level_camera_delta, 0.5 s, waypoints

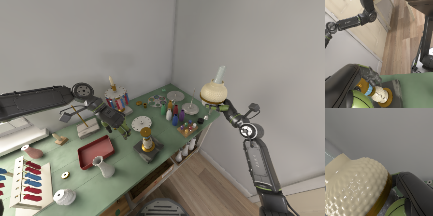R 259 375 453, -81 11 57, 57 0 82, 72, tips 15 5 124, 23 91 125, 5 93 125, -10 43 56, -22 41 51. L -207 432 288, 1 100 -1, -95 1 32, 74, tips 15 -2 125, 24 -91 125, 7 -91 125, -10 -40 66, -22 -39 59. Base. Head 1 43. Camera 666, 0 68 73, 100 0 0

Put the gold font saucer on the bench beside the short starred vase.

R501498500500500500485t506556483i498470497m501469494r499499500l500500500 L584507531500573499501t500500500m500500500r500500499l500500500 E500500
